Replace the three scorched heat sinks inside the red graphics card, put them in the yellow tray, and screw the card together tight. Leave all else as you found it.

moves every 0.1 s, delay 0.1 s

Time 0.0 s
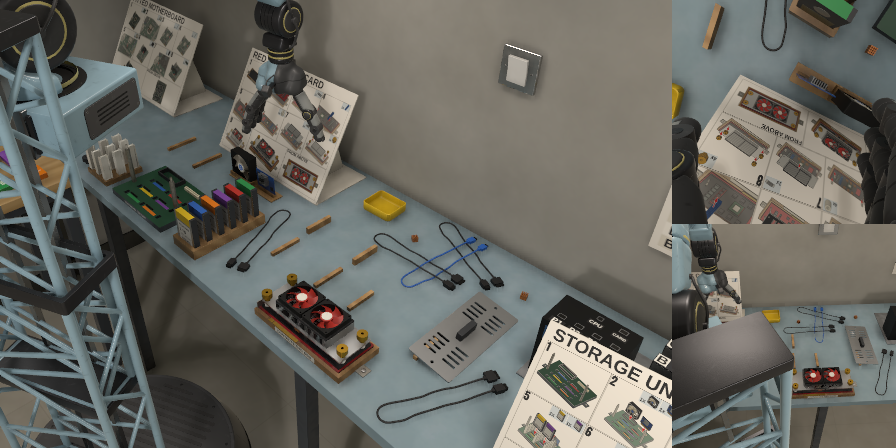C538 R467700599500600500407500536152t500408676i530590678m500590678r470590678e441521570

hold
Ri500503499r500503499
Ri500513494r500513494
Ri500520490r500520490
Ri500527483r500527483
Ri500521485r500521485
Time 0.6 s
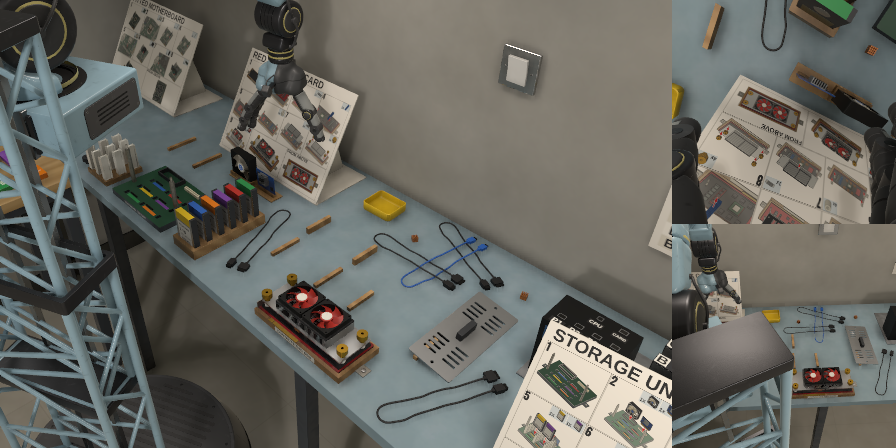C538 R467700599500600500407500535152t500408676i530606671m500590678r470606671e441521570

Ri500513490r500513490
Ri500507494r500507494
hold
Ri500501499r500501499
R500497495500502500500t500504500m500497500
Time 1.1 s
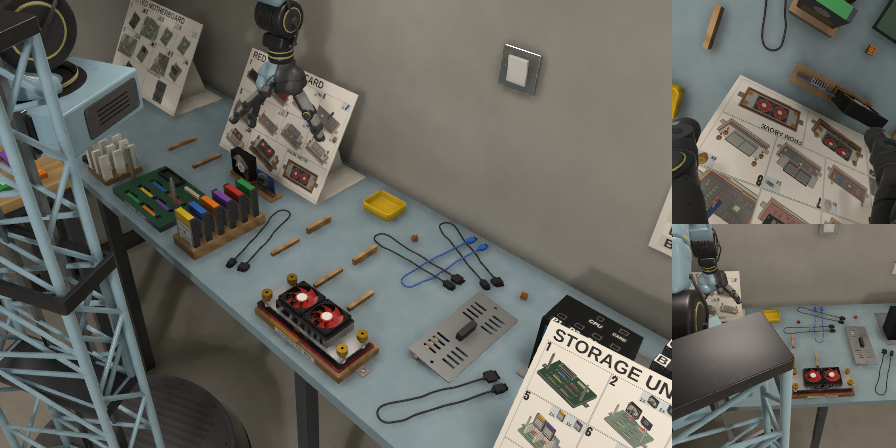C538 R467700599500600500407500535152t500407676i530624657m500590678r470624657e441521570

R500492488500506500500t500507500m500493500
R501485477500512500500t500510500m500490500
R502479467500518500500t500510499m500490499
R502474459500522500500t500509499m500490499
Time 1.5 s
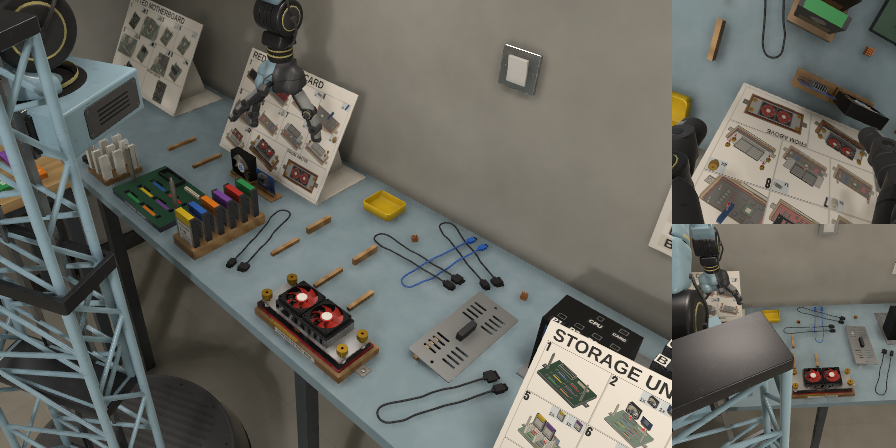C538 R467695592500600500412500547141t500416676i530625657m500581679r470625657e440515564

R502471454500525500500t500508500m500490500
R502469452500526500500t500507500m500490500
R502469452500526501500t500506500m500490500
R502469452499526501500t500507500m500489500
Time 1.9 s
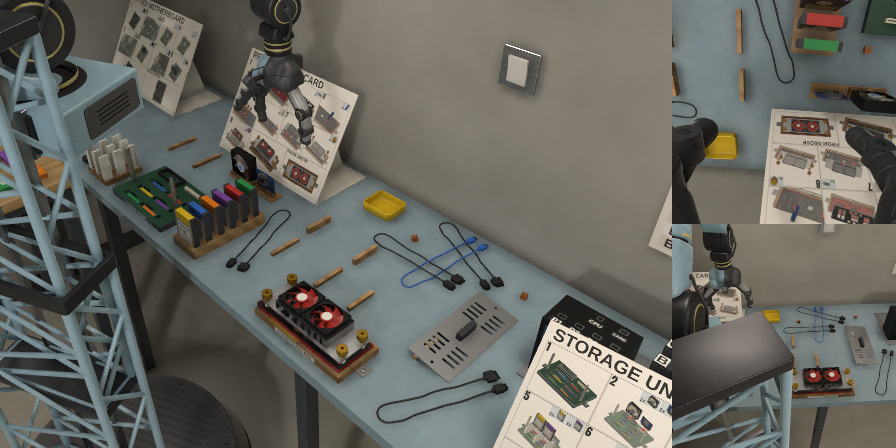C538 R468683573500600501435500576118t500426676i530625657m500568678r470625657e436502549

R502470451499526501500t500507500m500495500
R502470452499526500500t500508499m500496500e479475471
R502469452499526500500t500509499e476476473
R502469453500526500500t500502500i500499501m500490500r500499501e475478474
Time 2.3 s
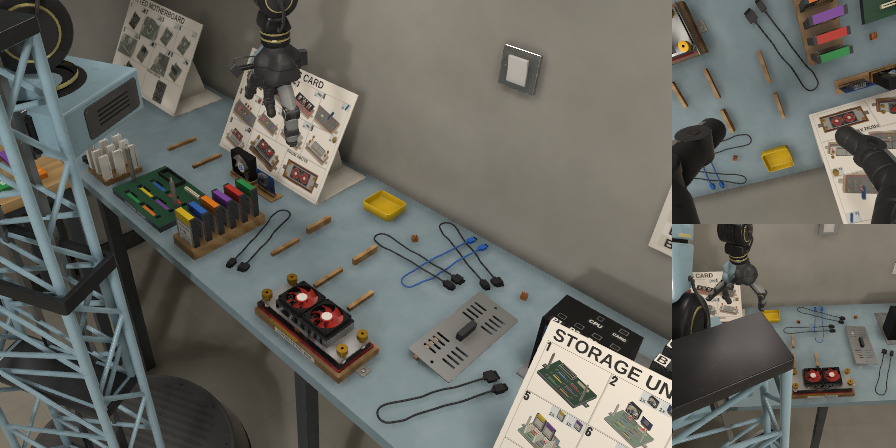C538 R469670552500600500469500595102t500434676i530625657m500560678r470625657e428491535

R502470452500526501500t500515501i500494505m500469497r500494505
R502470452499526501500t500499500i500500499m500501500r500500499
R502470452499526501500t500501500i500502498r500502498
R502470453499526500500t500498499m500516501
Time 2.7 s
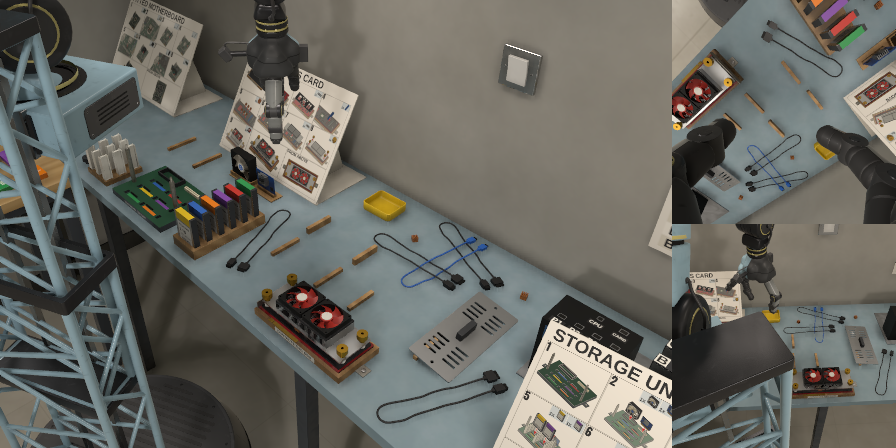C538 R470656531500600501507499600083t500441676i530622659m500547678r470622659e417482523

R502470452499526500500t500500499
R503470452499526501500
R503469452498526501500m500501500
R503471454498524501500
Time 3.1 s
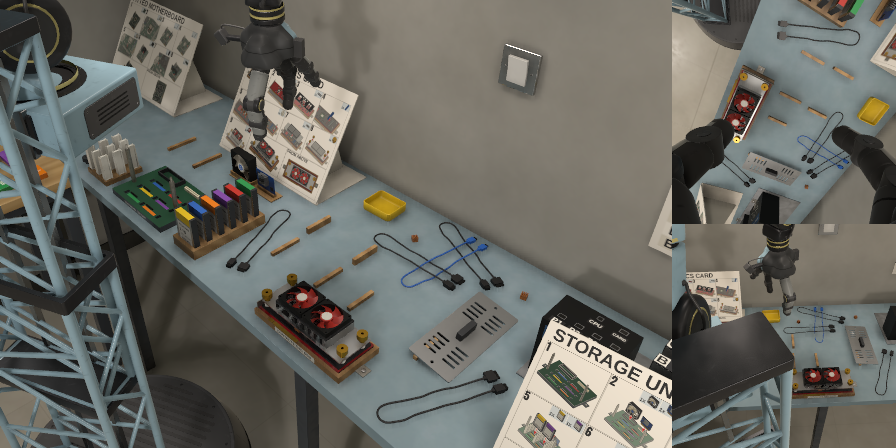C538 R470645514500600502540498592095t500440676i530625656m500558678r470625656e408478515

R503474458499522501500
R503479466499518500500
R502485477498513500500
R501492488498507500500
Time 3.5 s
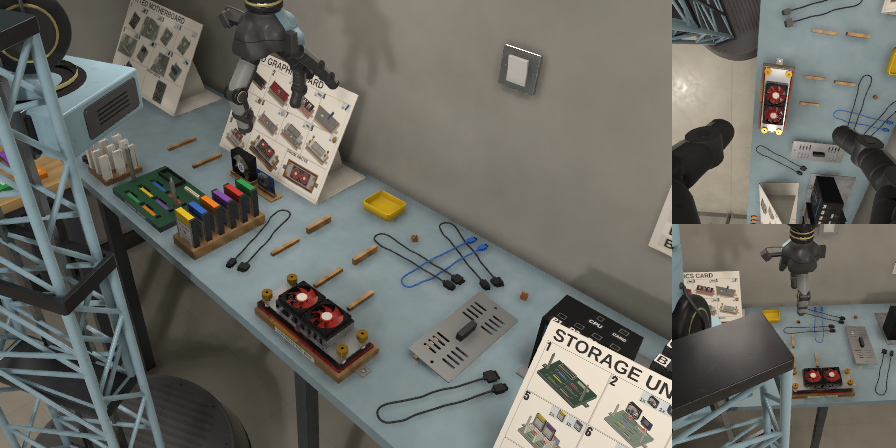C538 R471634496500600502568499574095t500440675i530625656m500558678r470625656e399474507

R501497496
hold
hold
hold
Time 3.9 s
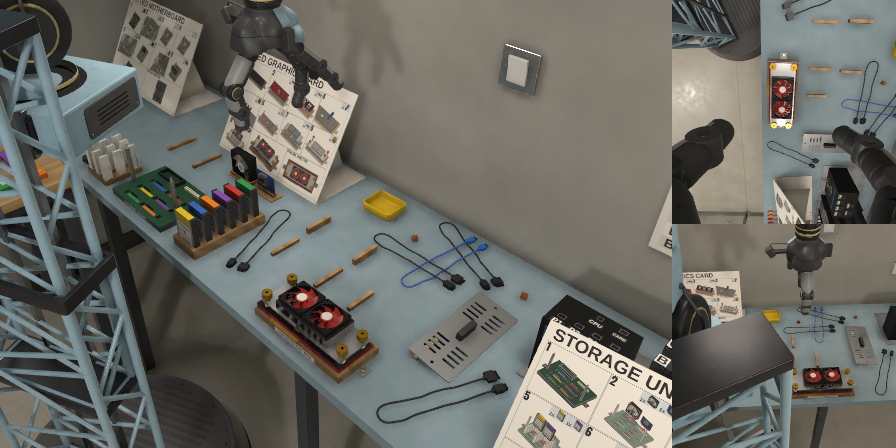C538 R472631493500600500572500569095t500440675i530625656m500558678r470625656e397474505

R500501500
R500504499e501504501
R500508499e500509501
R500511500e499513500
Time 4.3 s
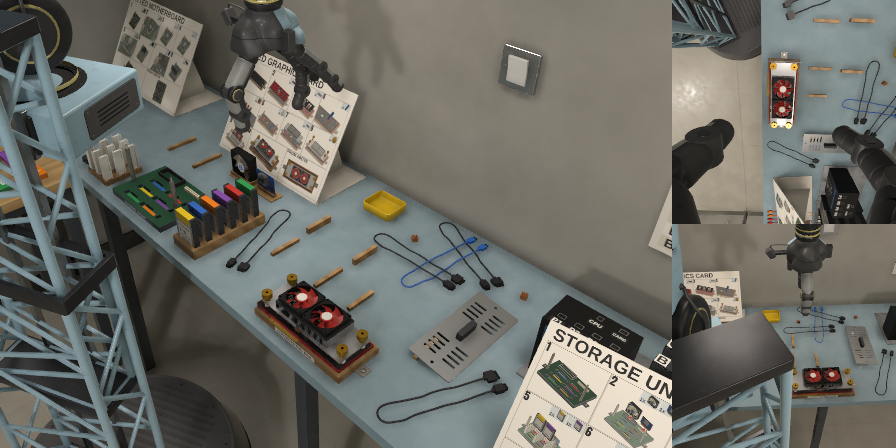C538 R472633492500600500572500569095t500440675i530625656m500558678r470625656e397476506

R500514501e500516500
R500518500e501519500
R500522500e503521501
R500525500e505522502
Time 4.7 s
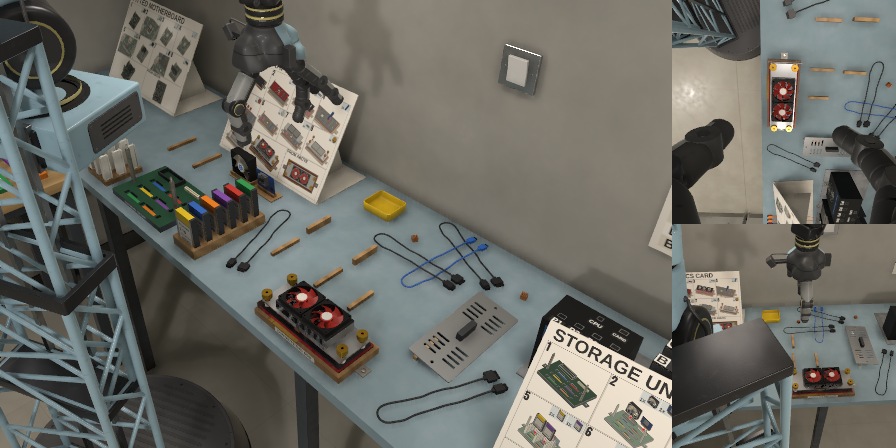C538 R472641493500600500572500569095t500440675i530625656m500558678r470625656e398483506

R500524500e504522502
R500522500e502521501
R500520500e500520500
R499520500e500520500
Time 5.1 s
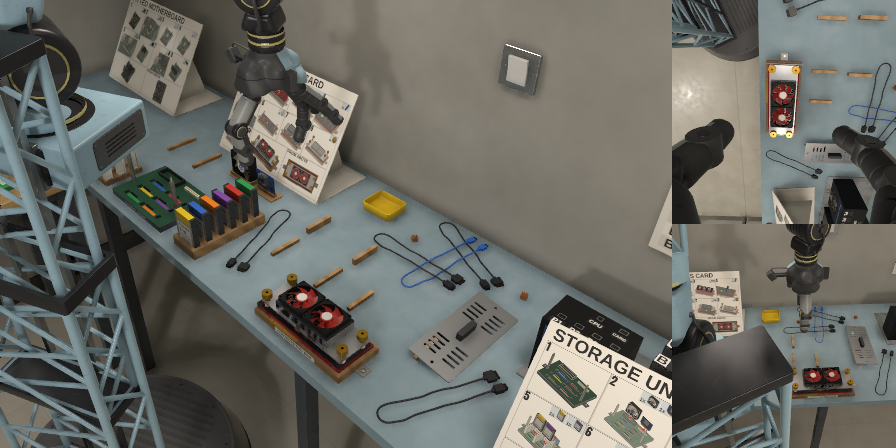C538 R472650493500600500572500569095t500440675i530625656m500558678r470625656e399490507

R500519500e499520499
R500519500e500520499
R500519500e500520500
R500519500e500520500
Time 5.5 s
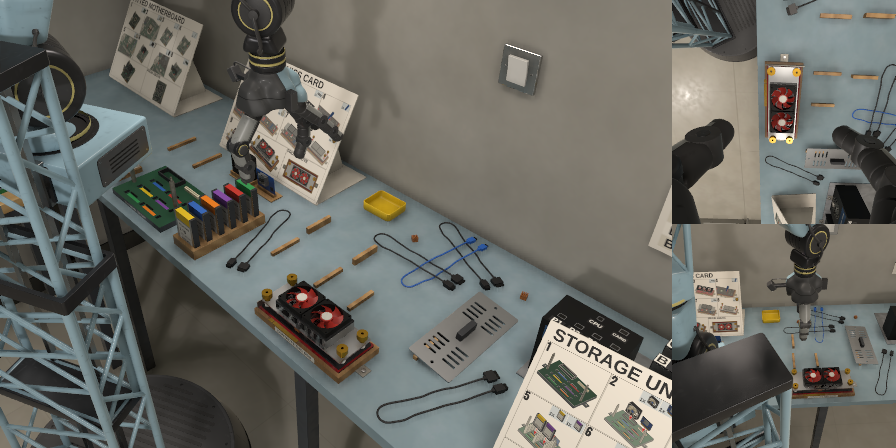C538 R472659493500600500572500569095t500440675i530625656m500558678r470625656e399500507

R500519500e499520499
R500519500e499520499
R500519500e500520499
R500519500e500520500
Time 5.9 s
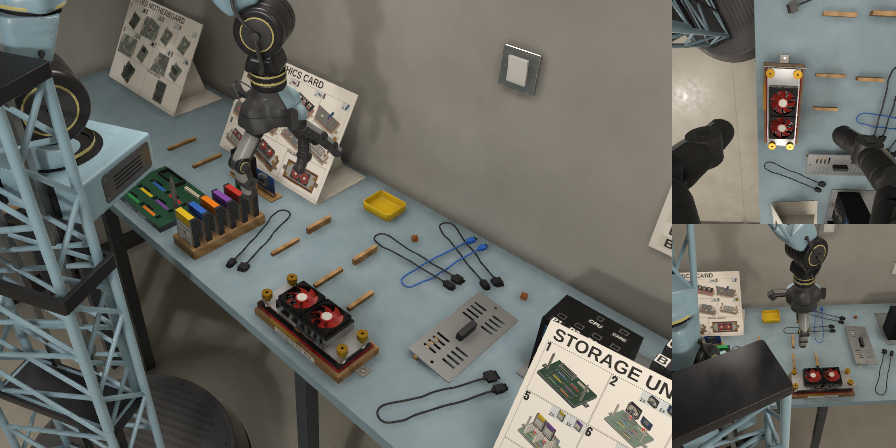C538 R472668493500600500572500569095t500440675i530625656m500558678r470625656e399509507

R500520500e500520500
R500520500e500521500
R500521500e501521500
R500521500e501521500
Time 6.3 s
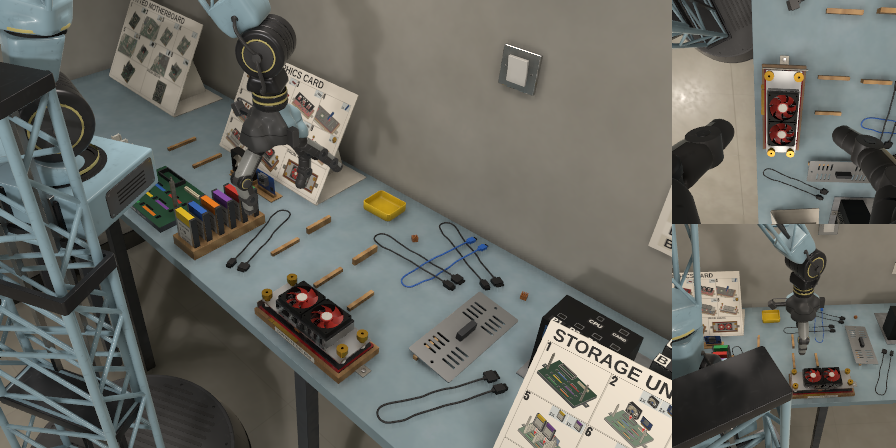C538 R472676493500600500572500569095t500440675i530625656m500558678r470625656e399517507

R500520500e500521500
R500519500e499521500
R499519500e499521499
R499521500e501521500
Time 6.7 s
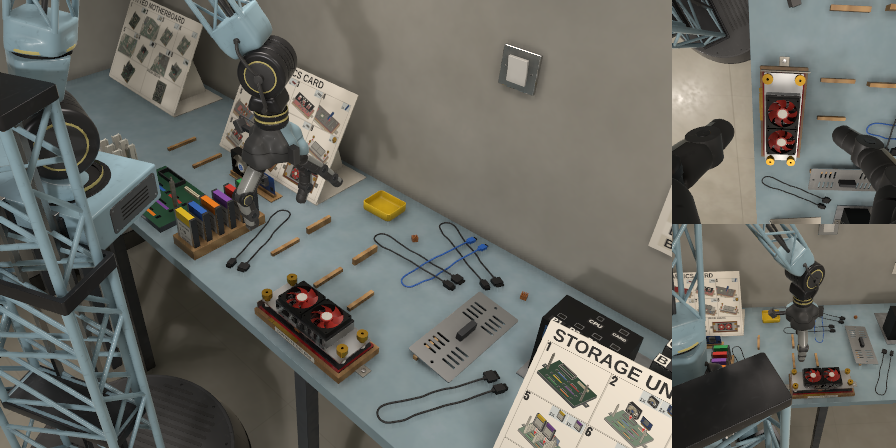C538 R472685493500600500572500569095t500440675i530625656m500558678r470625656e399526507

R500521500e501521500
R500521500e501521500
R500519500e499520499
R500519500e500520500
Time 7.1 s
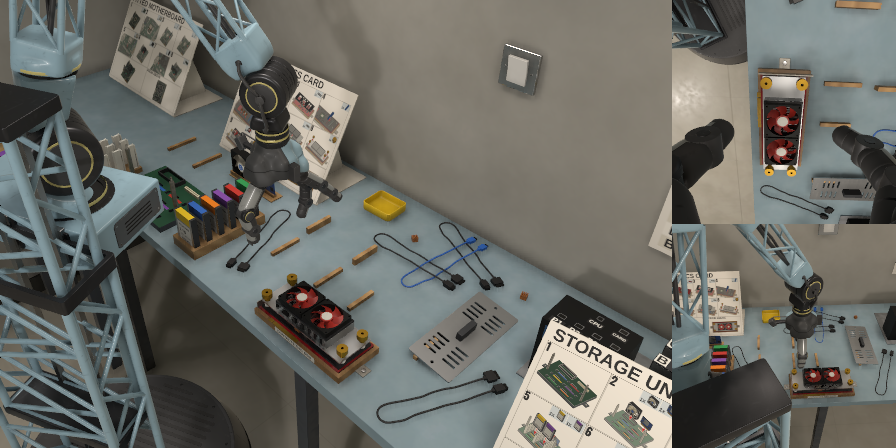C538 R472694493500600500572500569095t500440675i530625656m500558678r470625656e399535507

R500519500e500520500
R500520500e500520500
R500520500e500521500
R500520500e500521500
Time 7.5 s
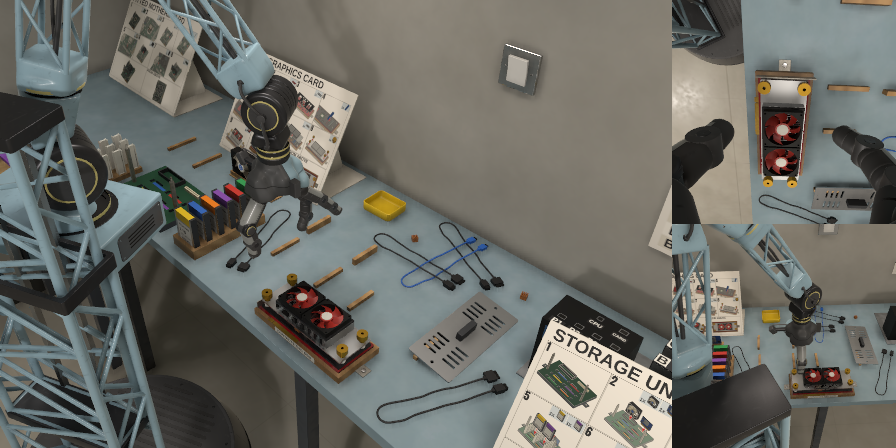C538 R472702493500600500572500569095t500440675i530625656m500558678r470625656e399543507

R500520500e500521500
R500521500e501521500
R500520500e500521499
R500518500e498520498
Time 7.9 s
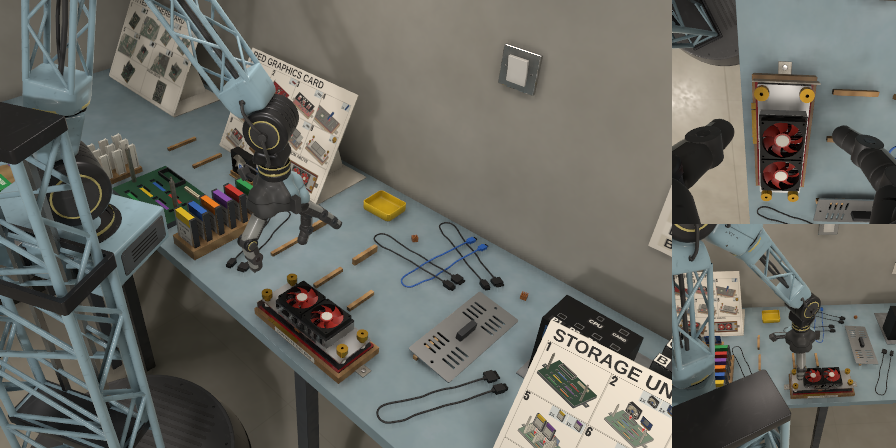C538 R472710493500600500572500569095t500440675i530625656m500558678r470625656e399550507

R500515500e495519497
R500512500e495516497
R500508500e497511499
R500504500e500505500
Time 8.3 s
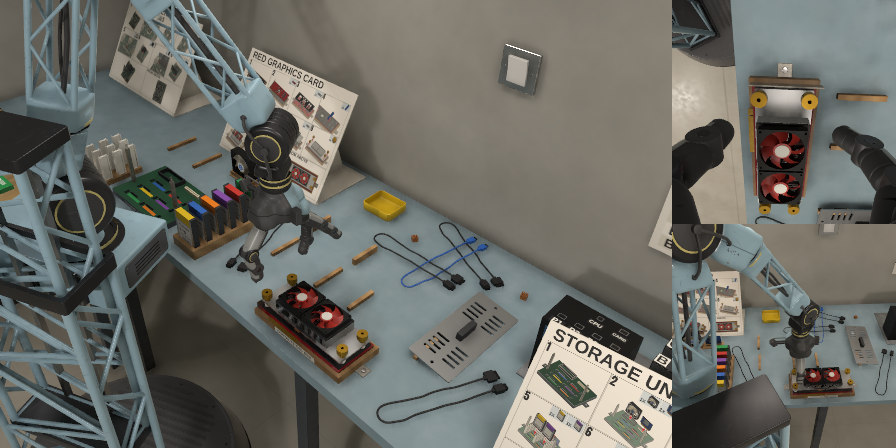C538 R472716493500600500572500569095t500440675i530625656m500558678r470625656e397559506

hold
hold
hold
R500506499
R500513499
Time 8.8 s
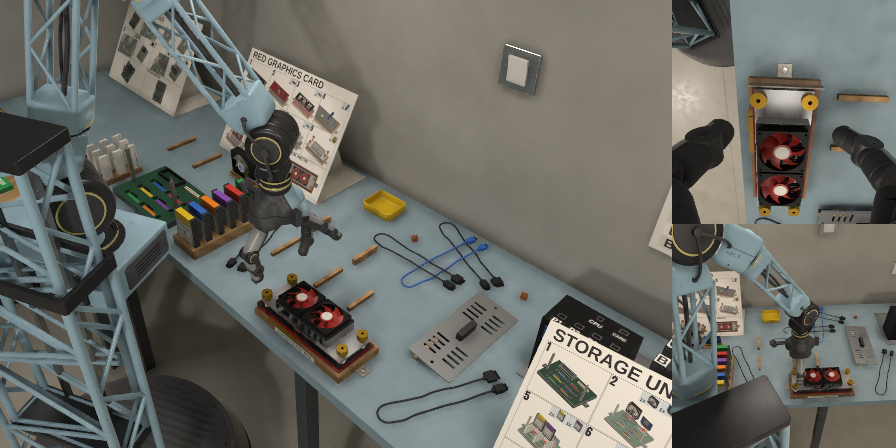C538 R472716493500600500572500569095t500440675i530625656m500558678r470625656e398559506

R501521499500500501500
R501526498e530510516
R501527498501499500500e530511518
R501524499e527511517
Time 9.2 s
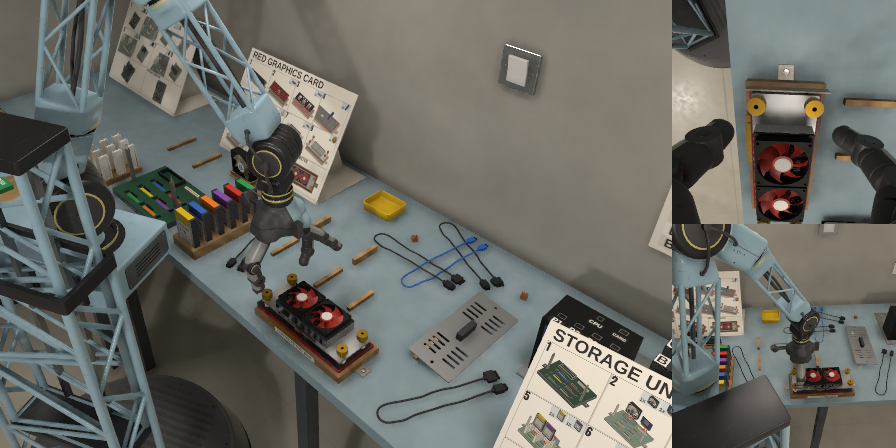C538 R472726492499600500572501569095t500440675i530625656m500558678r470625656e409563513

R500518499e521509513
R499514499e515506509
R496507495e507503504
R495502492
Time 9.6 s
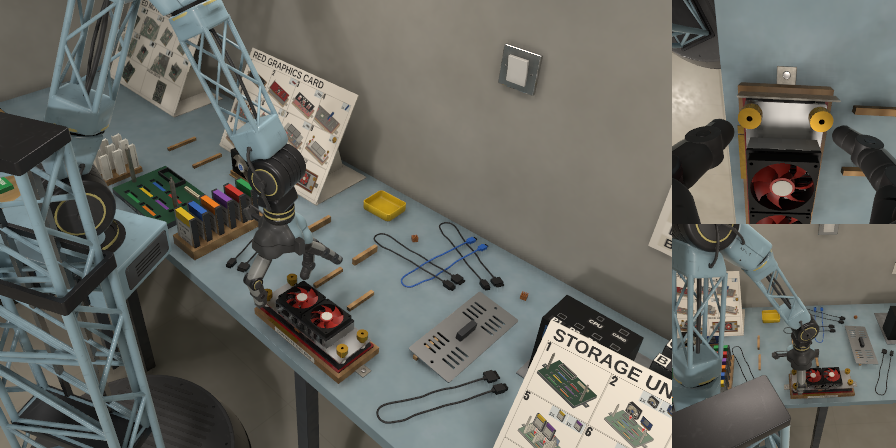C538 R472733491499600501572500570095t500440675i530625656m500558678r470625656e416566517

R496500494
hold
R500500500
hold
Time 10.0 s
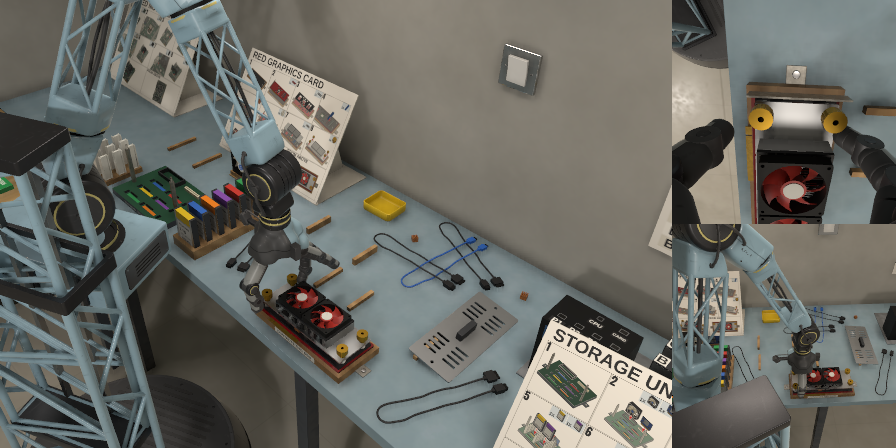C538 R471733489500600501571500570095t500440675i530625656m500559678r470625656e416565516

hold
R497500502
R492500505
R488500509
R483500511
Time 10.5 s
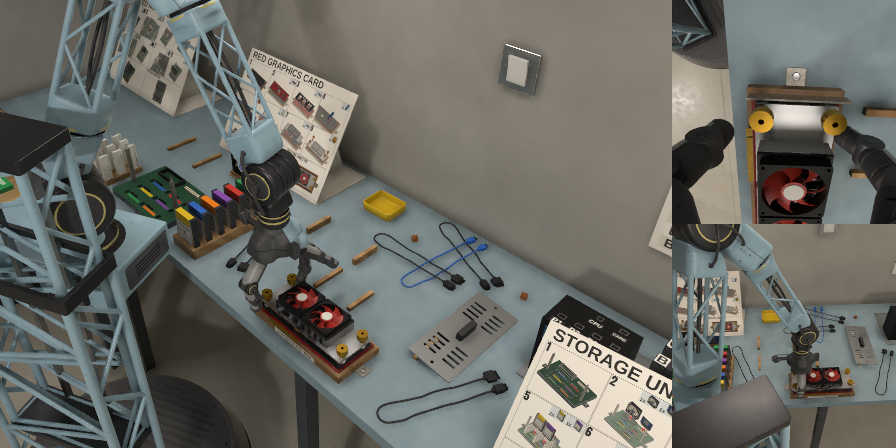C538 R469733490500600501572499569100t500440675i530625656m500563678r470625656e414565516

R478500506m500493500
R478500502m500490500
R500500515m500486501
R525500528m500486501
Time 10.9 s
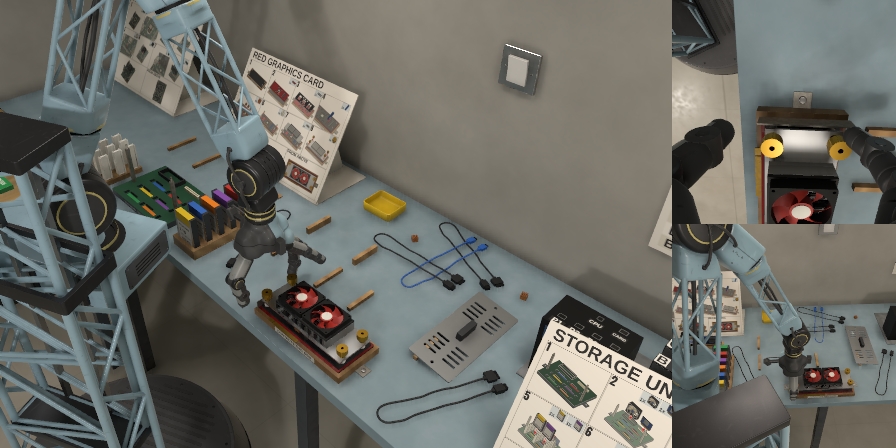C538 R462733494500600501572499570100t500440675i530625656m500563677r470625656e409563516

R528501521m500495500
R516501501m500501500
R510499489m500504500
R515499488t500502501
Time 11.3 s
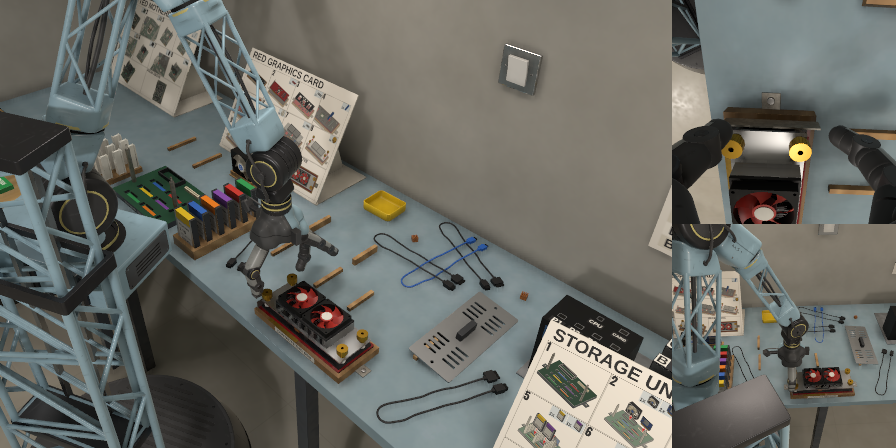C538 R470733499499600500572500569096t500437675i530625656m500556678r470625656e414566520

R520500492t500505501
R519500494t500510501
R500500485t500514501e502500497
R478500475t500516501e491495488
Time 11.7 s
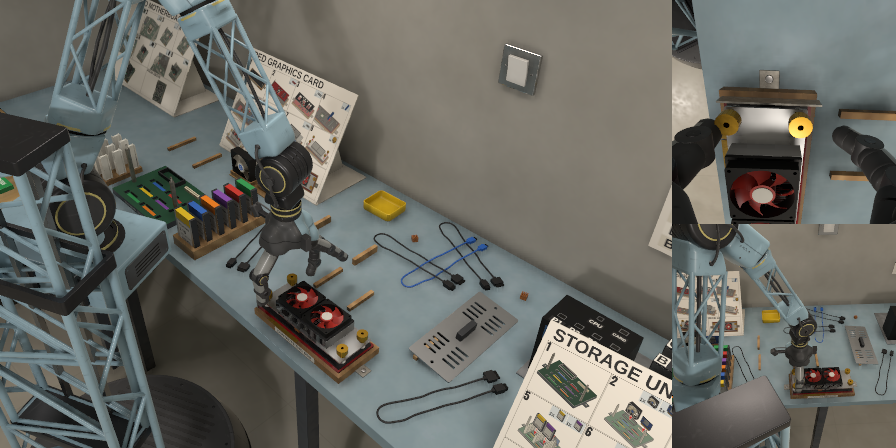C538 R477734495499600501572500570103t500432675i530625656m500558678r470625656e418567520

R475499483t500508501e488494488
R486499499t500500501e491496495
R490501510t500497500e492497502
R484500511m500496500e489496501
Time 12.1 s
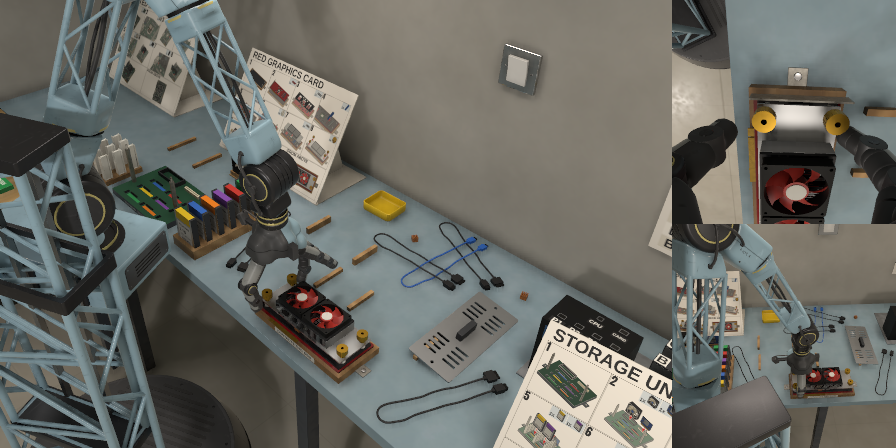C538 R470733490500600501572499569096t500442676i530625656m500562678r470625656e415565516

R478500506t500498499m500493500e486495497
R479500503m500488501e487495496
R500500515t500499500m500485501e498500507
R525500528m500485501e511507519
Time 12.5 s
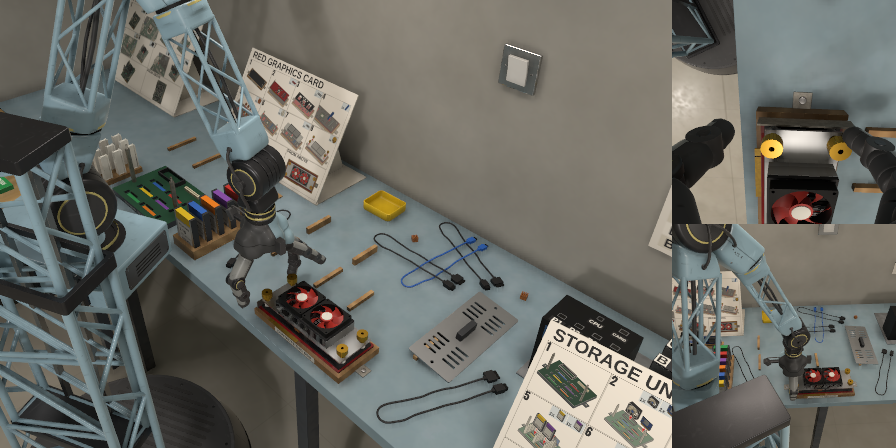C538 R462733494500600501572499570100t500440676i530625656m500563678r470625656e410563517

R528501521m500495500e514508517
R516500502m500503500e510505505
R510499489m500505500e508502497
R515500488e510503497
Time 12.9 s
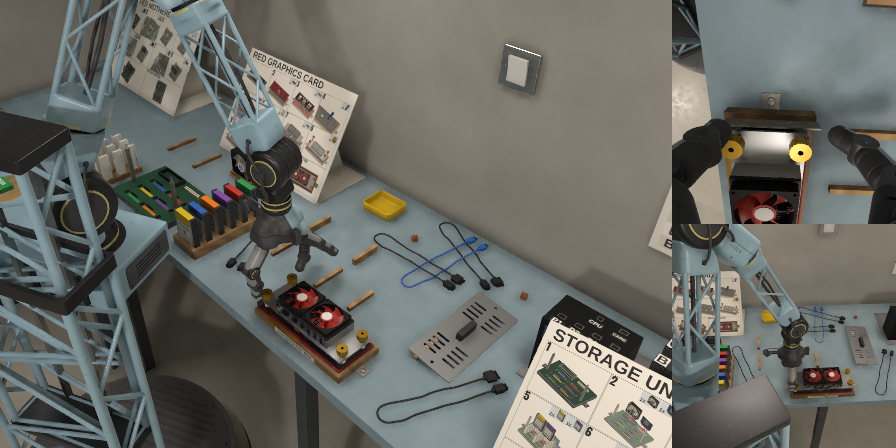C538 R470733500499600500572500570094t500437676i530625656m500554678r470625656e413566521

R521500492t500505500e512505500
R519499494t500510500e511504501
R500499485t500514501e501499492
R478500475t500516501e492493483
